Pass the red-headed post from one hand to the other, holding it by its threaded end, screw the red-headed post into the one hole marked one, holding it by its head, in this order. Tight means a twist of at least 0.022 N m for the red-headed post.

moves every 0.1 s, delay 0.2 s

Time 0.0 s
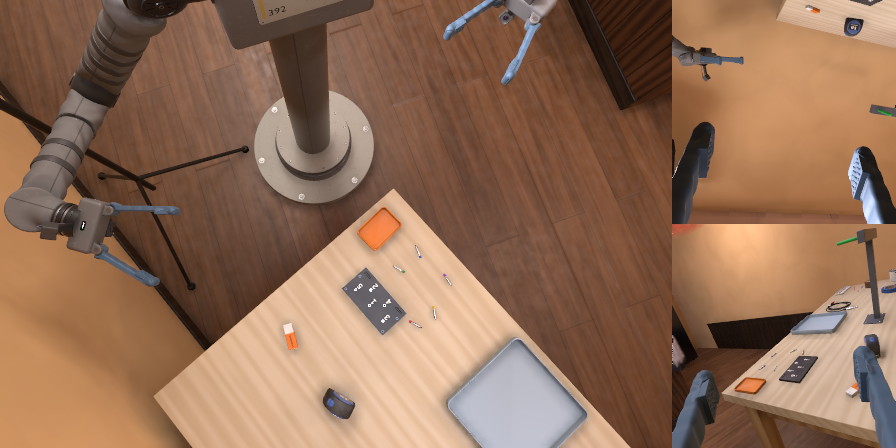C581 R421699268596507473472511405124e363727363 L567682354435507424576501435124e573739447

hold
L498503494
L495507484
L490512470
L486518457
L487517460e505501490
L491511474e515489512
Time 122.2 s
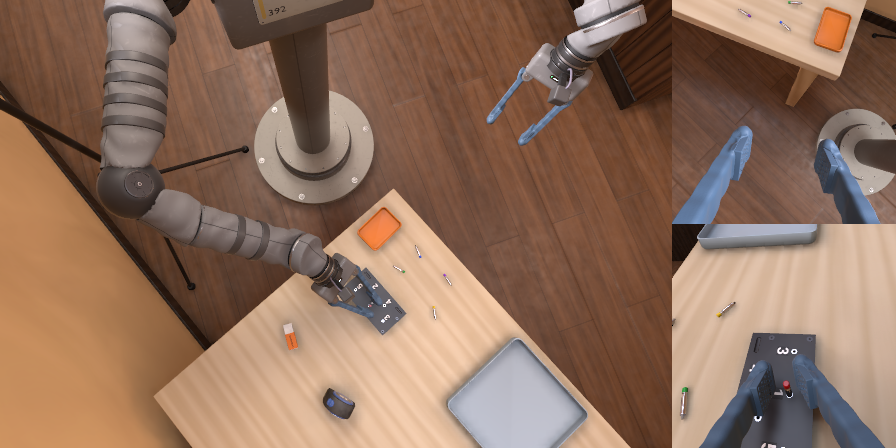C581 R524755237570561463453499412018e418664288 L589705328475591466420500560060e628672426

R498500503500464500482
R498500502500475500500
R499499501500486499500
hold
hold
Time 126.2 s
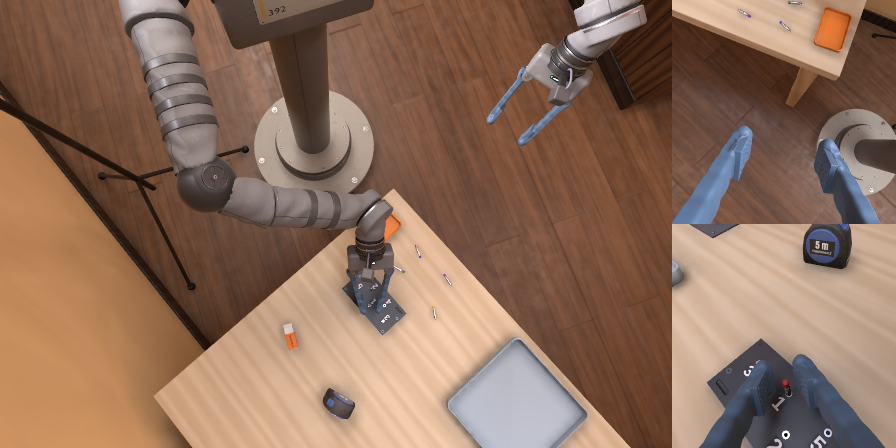C581 R522755236516561423402500479018e441670290 L589705328475591466420500560060e628672426

R503500503501447500500e445482496
R503500504500448499500e455488499
R502499503500449499500e467496501
R500501504501450500500
R499500503500452500500
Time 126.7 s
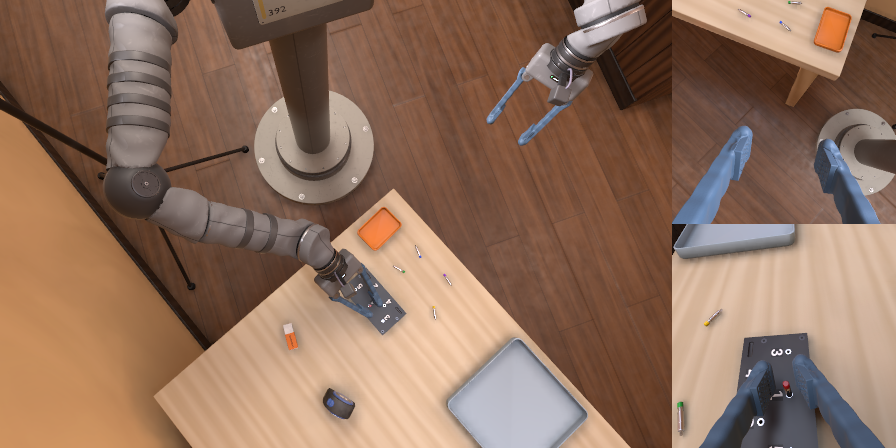C581 R524755237564561454442500419018e420663288 L589705328475591466420500560060e628672426

R498501503500455500500
R498501503500461500500e521523501
R498500502501470500500
R499498501501482500500
hold
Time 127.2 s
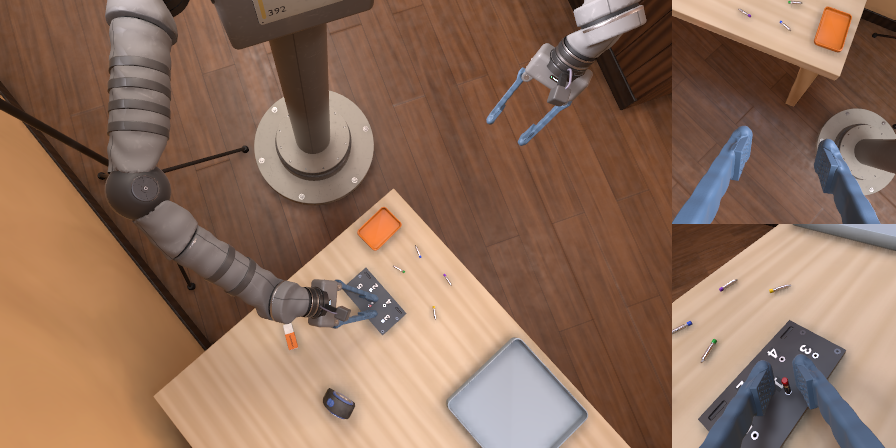C581 R523755238579562500500499400018e422671289 L589705328475591467420500560060e628672426

hold
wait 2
R501501500
R501501500500500499482
hold
hold
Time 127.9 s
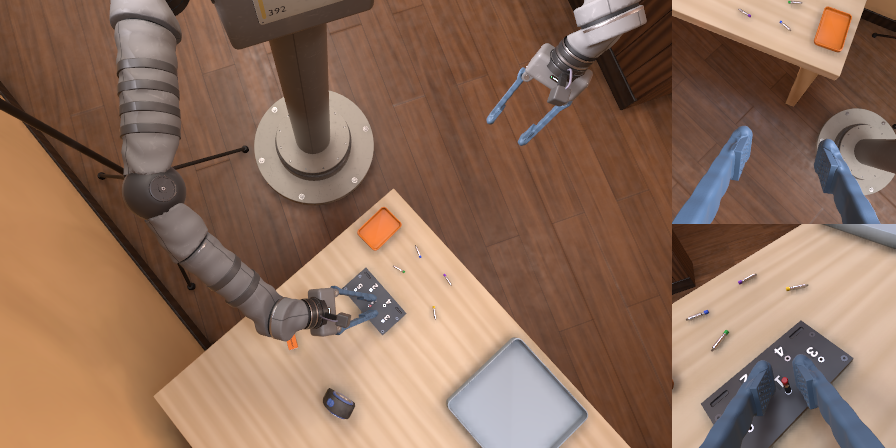C581 R523755238578562506507500400018e425672289 L589705328475591467420500560060e628672426

hold
R500500500
hold
R500500500500501500500
R500500500500508500500
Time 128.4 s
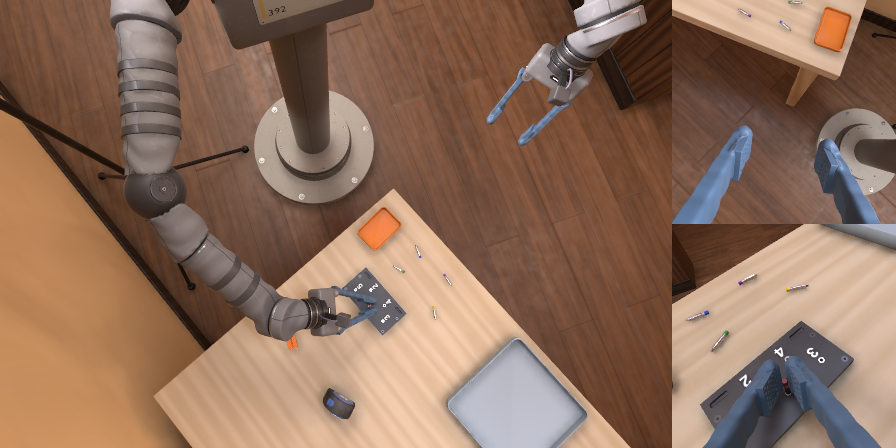C581 R523755238579561506507500400004e425673289 L589705328475591467420500560060e628672426

R500500499500517500500
R500500498500528500500
R500500497500537500500
R500500497500542500500
R499500497500544500500
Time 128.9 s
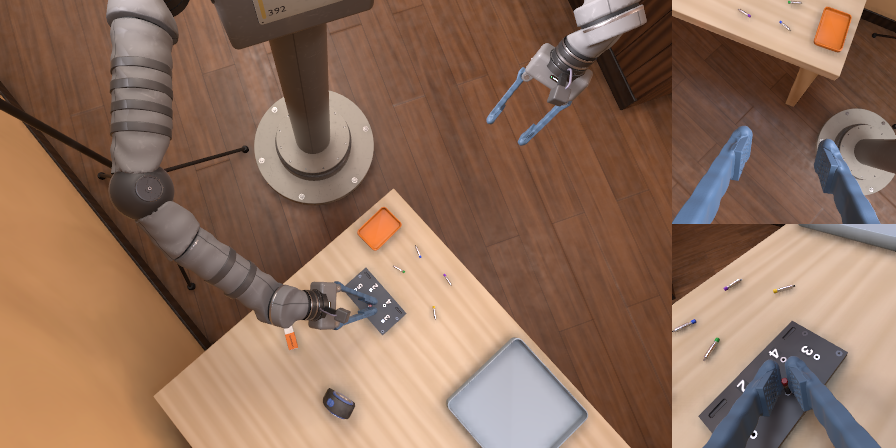C581 R524755238578561488485500401005e418667289 L589705328475591467420500560060e628672426

R499500497500544500500e518491499
R498499497500544500500e526502499
R498500498500544500500e529517501
R498500498500544500500e536524502
R498500498500545500500
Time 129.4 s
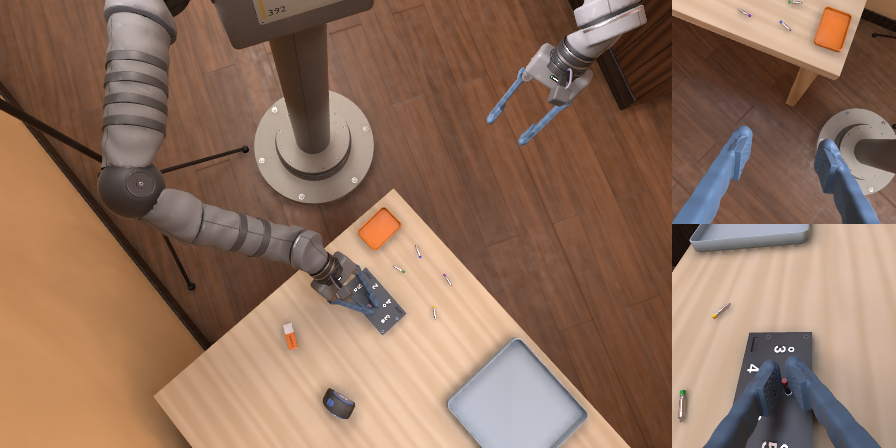C581 R523755236555561443428500431005e424665288 L589705328475591467420500560060e628672426

R498500498500545500500
R498500499500545500500
R497500499500545500500
R498500499500545500500
R498500500500544500500e571522530
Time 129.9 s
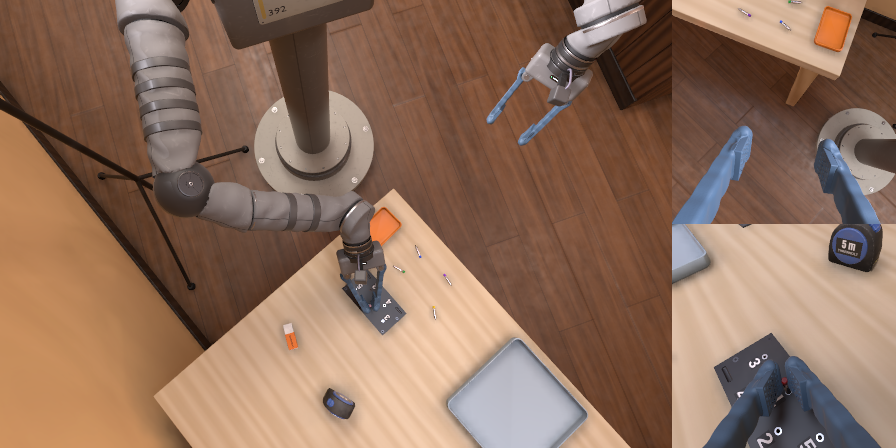C581 R522755236509561422401501489005e445676292 L589705328475591467420500560060e628672426

R498500501500538500500
R498500501500531500512
R499500501499519500500
hold
hold
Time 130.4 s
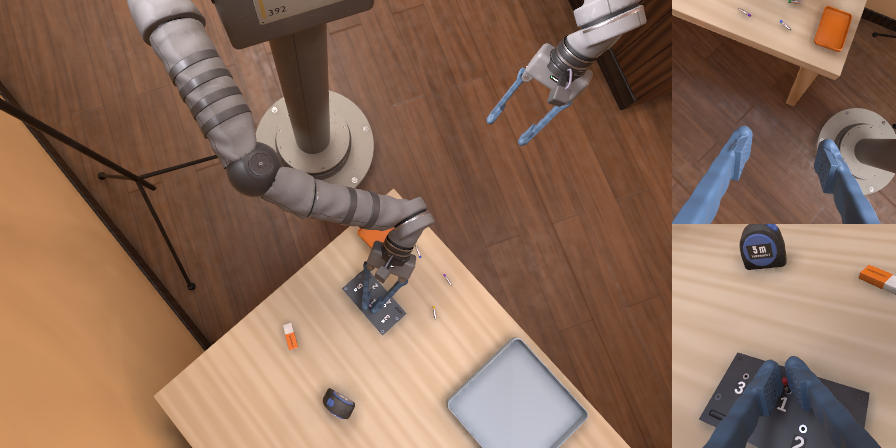C581 R520755236465562430410500544005e470684305 L589705328475591467420500560060e628672426

R501500500500499500500
R501501499500491500500
R501500498500481500500
R501500498500468500500
R502500499500458500500e431475465
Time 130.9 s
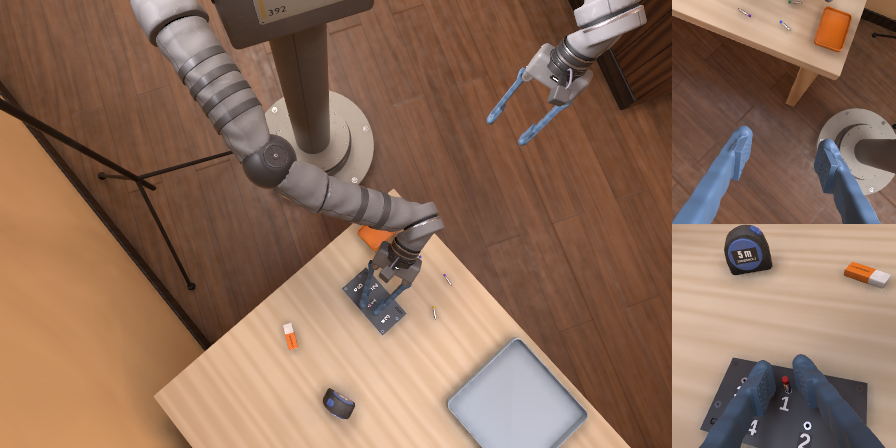C581 R521755236466561429410500544018e467683303 L589705328475591467420500560060e628672426

R503501500501452500500e425472469
R503501501501449500500e424471475
R504501502501448500500e426473482
R504500503501448500500e431475488
R504500503501448500500e439476494
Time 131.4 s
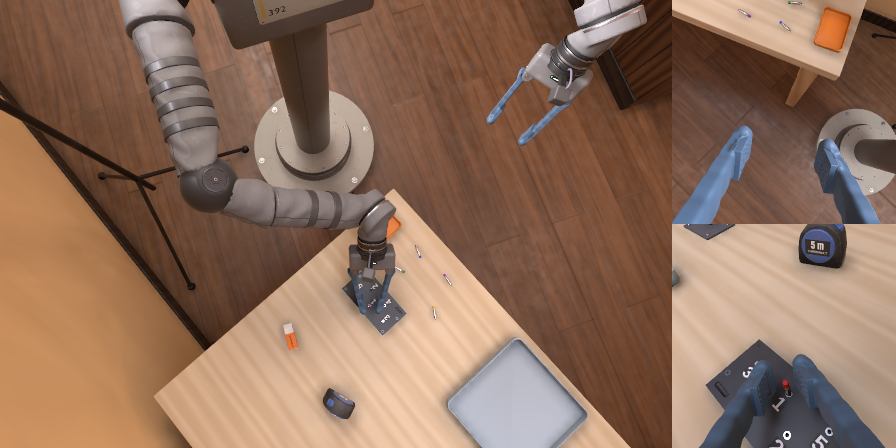C581 R522755235514561422402500482018e438672290 L589705328475591466420500560060e628672426

R503499504501447499500e449479497
R503499504500448499500
R501499504500449499500
R501500504500450500500
R499500503500452500500
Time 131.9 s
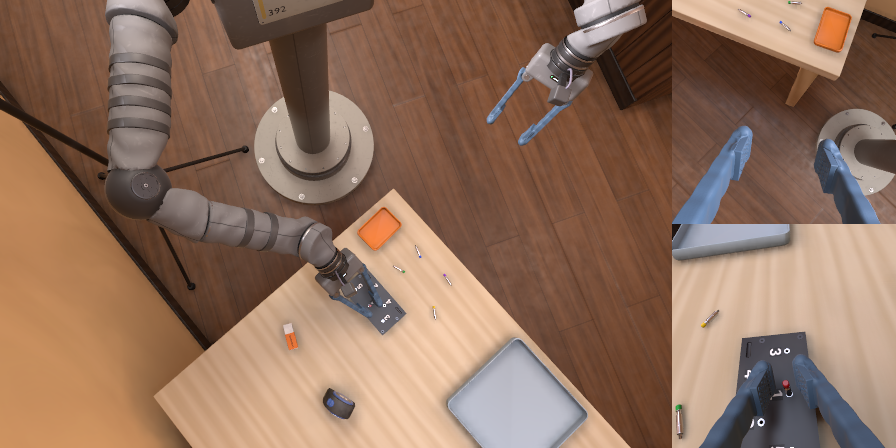C581 R524755237563561452440500420018e418665288 L589705328475591466420500560060e628672426

R498501503501457501500
R498500503501463500482
R499500503501474500500
hold
R499500501500494500500
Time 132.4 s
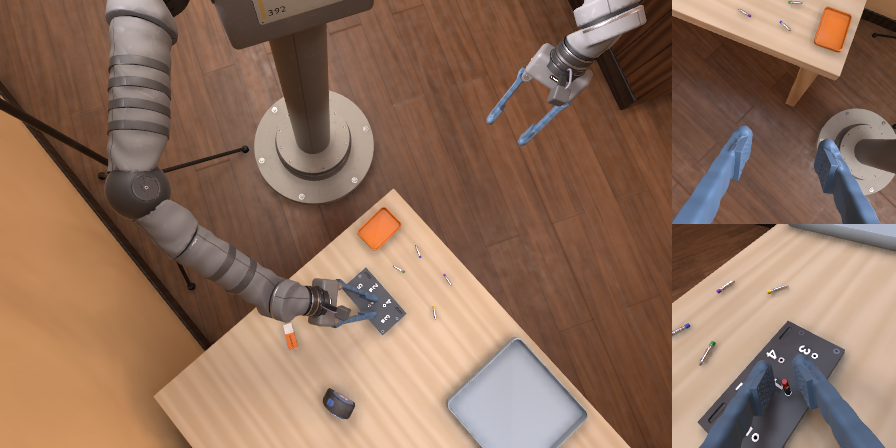C581 R524755238579562499499500400018e424671289 L589705328475591467420500560060e628672426

R500499500
hold
hold
R500499500500505500500
R500499499500513500500
